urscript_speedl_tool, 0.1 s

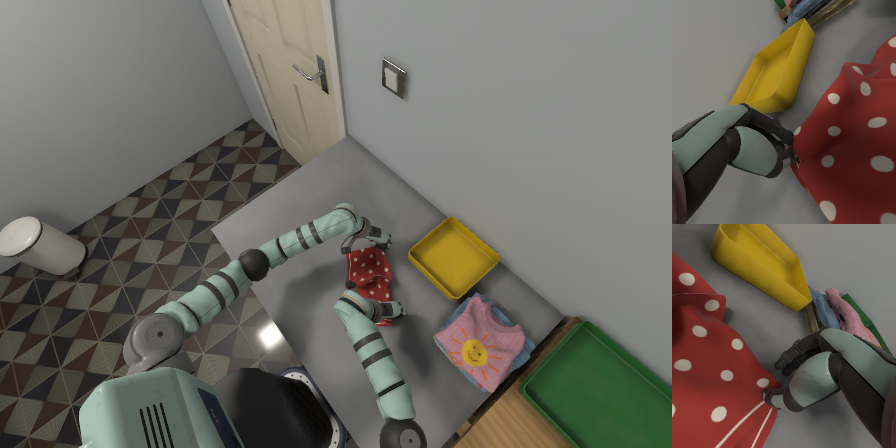R 54 958 207, 3 100 0, 99 -3 10, 25, tips 13 20 104, 18 57 105, 4 59 105. L 43 960 423, 6 100 0, -100 6 4, 0, tips 14 -37 102, 22 -47 105, 4 -43 104. Base. Camera 983, -10 88 47, 99 11 0

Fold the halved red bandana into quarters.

speedl(in_tool([0.003, 0.006, 0.049, 0.00, 0.00, 0.00]), a=5) # right
rq_move(165) # right
set_thumb([0.000, 0.000, 0.000]) # right
set_index([0.000, 0.000, 0.000]) # right
set_middle([0.000, 0.000, 0.000]) # right
speedl(in_tool([0.000, 0.000, 0.000, 0.00, 0.00, 0.00]), a=5) # left
rq_move(255) # left
set_thumb([0.000, 0.000, 0.000]) # left
set_index([0.000, 0.000, 0.000]) # left
set_middle([0.000, 0.000, 0.000]) # left
set_base([0.000, 0.000, 0.00])
